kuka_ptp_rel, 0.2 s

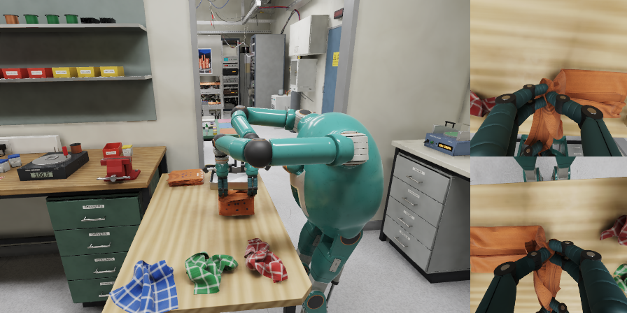R joints 100 37 -84 115 92 -78 9, 332 -2 137, 0 0 -100, 0 100 0, 0, tips 0 -6 142, 12 8 144, -12 8 145. L joints 97 31 -81 86 -87 82 -16, 457 -8 138, 0 -1 -100, -1 -100 1, 0, tips 0 5 141, 12 -9 144, -12 -8 145. Torso joints 482. Base. Camera 501 1061 668, -9 -94 -32, -99 10 -2

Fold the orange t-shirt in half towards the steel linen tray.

R: PTP_REL {A1 -0.14, A2 0.47, A3 0.00, A4 0.38, A5 -0.08, A6 0.14, A7 -0.10}
L: PTP_REL {A1 0.13, A2 -0.45, A3 -0.04, A4 -0.41, A5 0.01, A6 0.12, A7 0.05}
SET_base({forward -0.1, left -6.8, turn_left 0.01})
